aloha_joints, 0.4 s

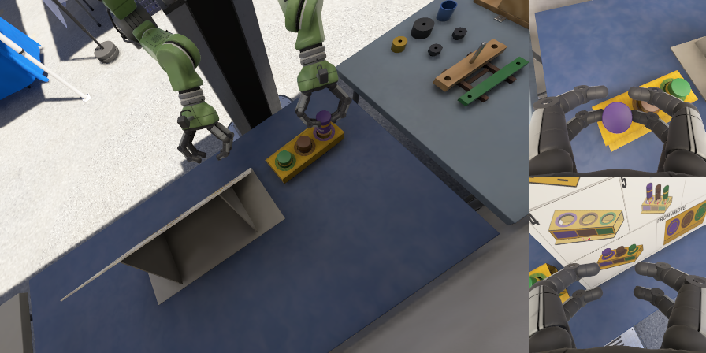R joints -11 -68 54 119 -1 -85 154, 371 -247 119, 59 -31 -74, -46 -89 0, 42, tips 18 -29 131, 18 29 130, -18 29 131, -18 -29 131. L joints -21 -51 63 96 22 -78 113, 464 52 109, 63 -23 -74, -35 -94 0, 23, tips 18 20 130, 18 -19 130, -18 -25 132, -18 24 132. Torso joints 652. Base. Camera 755 -153 655, -43 0 -90, 49 84 -23
[-0.366, -0.885, 1.103, 1.670, 0.379, -1.362, 1.965, 0.18, 0.018, 0.020, 0.130, 0.018, -0.019, 0.130, -0.018, -0.025, 0.132, -0.018, 0.024, 0.132, -0.192, -1.180, 0.944, 2.068, -0.023, -1.485, 2.689, 0.33, 0.018, -0.029, 0.131, 0.018, 0.029, 0.130, -0.018, 0.029, 0.131, -0.018, -0.029, 0.131, 0.652, 0.000, 0.000, 0.000]

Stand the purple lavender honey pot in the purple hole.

[-0.360, -0.882, 1.092, 1.664, 0.379, -1.346, 1.954, 0.19, 0.018, 0.020, 0.130, 0.018, -0.020, 0.130, -0.018, -0.005, 0.122, -0.018, 0.006, 0.123, -0.192, -1.180, 0.944, 2.068, -0.023, -1.485, 2.689, 0.33, 0.019, -0.030, 0.131, 0.018, 0.029, 0.130, -0.018, 0.029, 0.131, -0.018, -0.029, 0.131, 0.652, 0.000, 0.000, 0.000]
